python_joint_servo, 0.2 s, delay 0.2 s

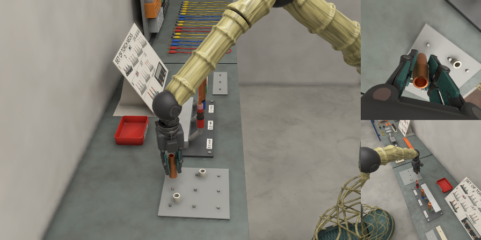R joints 131 0 26 82 -24 -54 115, 839 -6 85, -1 0 -100, -99 -13 1, 25. Torso joints 533. Base. Camera 825 870 879, -2 -82 -58, -100 6 -5
arm.servo_j([2.278, 0.008, 0.450, 1.440, -0.426, -0.942, 2.002])
arm.gripper.move(0.025)
torso.move(0.533)
base.move(0.000, 0.000, 0.000)

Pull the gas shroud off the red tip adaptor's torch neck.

arm.servo_j([2.250, -0.008, 0.428, 1.448, -0.423, -0.888, 2.018])
arm.gripper.move(0.000)
